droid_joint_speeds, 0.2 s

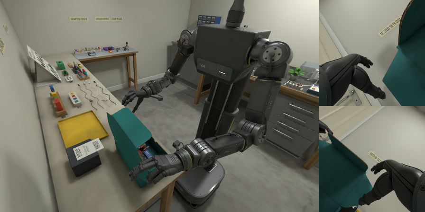R joints -8 27 -19 121 -34 -21 54, 513 -156 220, 79 16 -59, 58 13 81, 75, tips 12 -5 104, 20 83 105, 6 82 105, -9 33 56, -18 32 50. L joints 16 14 -12 90 15 -10 1, 659 172 220, 80 -16 -57, -56 12 -82, 75, tips 13 4 105, 20 -83 105, 5 -83 106, -8 -34 56, -18 -33 50. Torso joints 829. Base. Camera 776 367 627, -54 -62 -57, -78 63 4

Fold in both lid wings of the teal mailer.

[0.37, 0.16, 0.16, -0.51, 0.25, 0.31, 0.13, 0.07, 0.000, 0.000, 0.000, 0.000, 0.000, 0.000, 0.000, 0.000, 0.000, 0.000, 0.000, 0.000, 0.000, 0.000, 0.000, 0.01, 0.00, 0.00, -0.01, 0.00, 0.00, 0.00, 0.06, 0.000, 0.000, 0.000, 0.000, 0.000, 0.000, 0.000, 0.000, 0.000, 0.000, 0.000, 0.000, 0.000, 0.000, 0.000, 0.000, 0.000, 0.000, 0.00]
